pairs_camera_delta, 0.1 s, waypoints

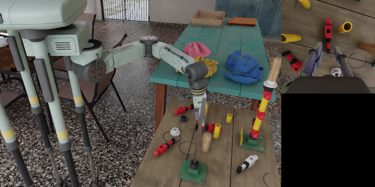R 276 117 1025, 22 84 49, -10 52 -85, 36. Base. Camera 697, -2 -85 -52

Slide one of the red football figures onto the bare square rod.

position x=+3 y=+9 z=+6 rotation rx=+0.1 ry=+0.7 rz=+0.1 grip=-5 | base forward=-1 left=+0 turn_left=+0.0
